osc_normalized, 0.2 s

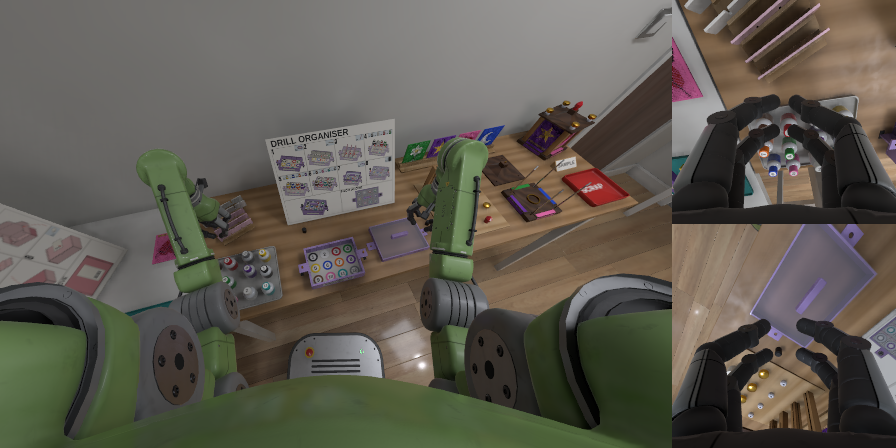R 470 -276 121, 0 0 -100, 61 79 0, 26, tips 18 -21 146, 18 21 147, -18 21 147, -18 -21 147. L 447 352 122, 0 0 -100, 7 -100 0, 8, tips 18 12 146, 18 -12 146, -18 -12 146, -18 12 146. Base. Camera 101 -1 708, 52 -1 -85, -2 -100 0

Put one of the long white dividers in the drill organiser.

[0.002, 0.003, 0.000, 0.000, 0.000, 0.000, 0.59, 0.000, 0.000, 0.000, 0.000, 0.000, 0.000, 0.000, 0.000, 0.000, 0.000, 0.000, 0.000, 0.002, 0.003, -0.002, 0.000, 0.000, 0.000, 0.87, 0.000, 0.000, 0.000, 0.000, 0.000, 0.000, 0.000, 0.000, 0.000, 0.000, 0.000, 0.000, 0.001, 0.003, 0.000]
